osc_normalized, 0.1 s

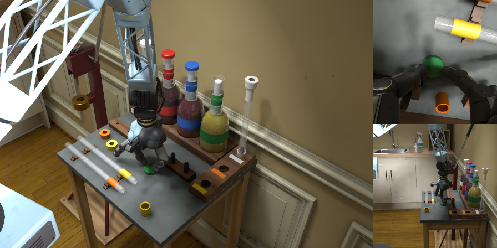R 626 -19 32, 1 1 -100, 8 100 1, 21, tips 0 -24 175, 30 115 165, 0 21 177, -30 111 167. Camera -108 -548 935, 68 37 -63, 49 -87 1

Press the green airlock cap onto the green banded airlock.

[-0.008, -0.013, 0.104, -0.002, 0.001, 0.028, 0.92, 0.000, 0.000, 0.000, 0.000, -0.013, 0.007, 0.000, 0.000, 0.000, 0.000, -0.012, 0.009]
